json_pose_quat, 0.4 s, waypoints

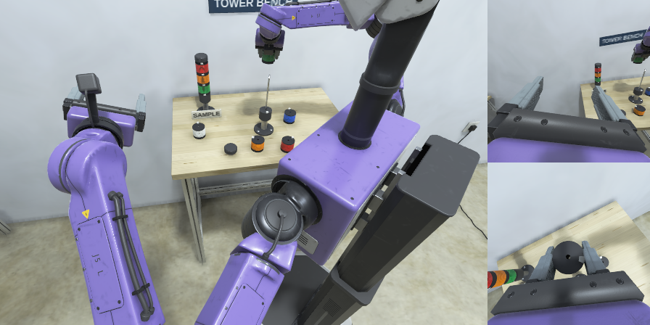R 531 -300 1126, 38 -52 -76, -81 -58 0, 50. L 424 329 1259, 83 -55 -7, -54 -77 -34, 94. Base. Camera -63 479 1541, 46 -52 -72, -72 -69 3
{"right": {"position": [0.531, -0.300, 1.126], "rotation": [0.156, 0.835, -0.429, 0.306], "gripper": 0.050}, "left": {"position": [0.424, 0.329, 1.259], "rotation": [0.082, 0.653, -0.330, 0.677], "gripper": 0.094}, "base": [0.000, 0.000, 0.000]}

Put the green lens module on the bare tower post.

{"right": {"position": [0.512, -0.218, 1.146], "rotation": [0.236, 0.681, -0.647, 0.250], "gripper": 0.034}, "left": {"rotation": [0.083, 0.653, -0.330, 0.677]}}
